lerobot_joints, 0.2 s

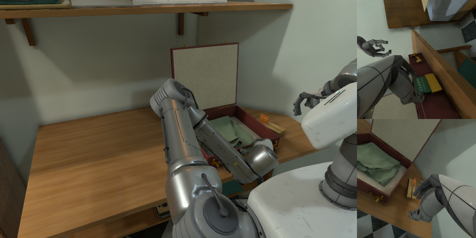R joints 114 107 -106 116 -89 56 -150, 516 -392 183, 0 0 -100, 100 5 0, 43, tips 14 21 134, 25 80 135, 7 80 135, -11 43 71. L joints 104 20 -112 131 8 -83 60, 495 -140 73, 85 11 -52, -14 99 -3, 30, tips 13 -18 134, 17 -80 135, 7 -48 70, -11 -46 62. Torso joints 546. Base. Camera -123 355 659, 82 -25 -52, -28 -96 1
{"right_j1.pos": 113.9, "right_j2.pos": 106.6, "right_j3.pos": -105.9, "right_j4.pos": 115.6, "right_j5.pos": -88.5, "right_j6.pos": 55.8, "right_j7.pos": -150.2, "right_grip.pos": 41, "right_thumb_x.pos": 13.8, "right_thumb_y.pos": 21.4, "right_thumb_z.pos": 134.4, "right_index_x.pos": 25.5, "right_index_y.pos": 80.4, "right_index_z.pos": 135.5, "right_middle_x.pos": 6.7, "right_middle_y.pos": 80.2, "right_middle_z.pos": 135.2, "right_ring_x.pos": -10.7, "right_ring_y.pos": 43.1, "right_ring_z.pos": 71.2, "left_j1.pos": 103.9, "left_j2.pos": 20.1, "left_j3.pos": -111.7, "left_j4.pos": 131.2, "left_j5.pos": 7.9, "left_j6.pos": -82.8, "left_j7.pos": 59.9, "left_grip.pos": 29, "left_thumb_x.pos": 13.2, "left_thumb_y.pos": -17.7, "left_thumb_z.pos": 134.4, "left_index_x.pos": 16.6, "left_index_y.pos": -79.6, "left_index_z.pos": 135.4, "left_middle_x.pos": 6.9, "left_middle_y.pos": -48.2, "left_middle_z.pos": 69.8, "left_ring_x.pos": -11.0, "left_ring_y.pos": -45.7, "left_ring_z.pos": 62.2, "t1.pos": 546.3, "forward.pos": 0.0, "left.pos": 0.0, "turn_left.pos": 0.0}

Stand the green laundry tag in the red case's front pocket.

{"right_j1.pos": 113.8, "right_j2.pos": 106.6, "right_j3.pos": -105.9, "right_j4.pos": 115.6, "right_j5.pos": -88.5, "right_j6.pos": 55.8, "right_j7.pos": -150.2, "right_grip.pos": 41, "right_thumb_x.pos": 14.0, "right_thumb_y.pos": 21.1, "right_thumb_z.pos": 134.4, "right_index_x.pos": 25.4, "right_index_y.pos": 80.5, "right_index_z.pos": 135.4, "right_middle_x.pos": 6.6, "right_middle_y.pos": 80.3, "right_middle_z.pos": 135.1, "right_ring_x.pos": -10.8, "right_ring_y.pos": 43.1, "right_ring_z.pos": 71.3, "left_j1.pos": 103.8, "left_j2.pos": 20.2, "left_j3.pos": -111.7, "left_j4.pos": 131.1, "left_j5.pos": 7.8, "left_j6.pos": -82.8, "left_j7.pos": 59.9, "left_grip.pos": 27, "left_thumb_x.pos": 13.2, "left_thumb_y.pos": -18.2, "left_thumb_z.pos": 134.4, "left_index_x.pos": 16.6, "left_index_y.pos": -79.1, "left_index_z.pos": 135.4, "left_middle_x.pos": 6.9, "left_middle_y.pos": -48.3, "left_middle_z.pos": 69.7, "left_ring_x.pos": -10.9, "left_ring_y.pos": -44.9, "left_ring_z.pos": 62.7, "t1.pos": 546.3, "forward.pos": 0.0, "left.pos": 0.0, "turn_left.pos": 0.0}
